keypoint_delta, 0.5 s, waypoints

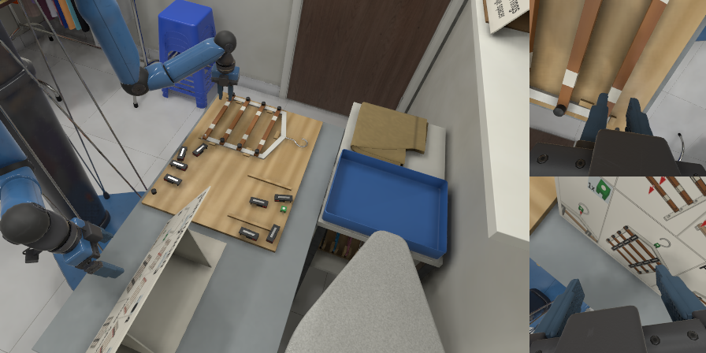R -303 784 357, 40 90 16, 49 -6 -87, 94. L -78 850 1054, 0 100 1, -99 0 11, 26. Base. Camera 920, 7 78 62, 100 -8 0

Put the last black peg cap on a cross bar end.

R500500500 L417503319500501498500500499 B500500500
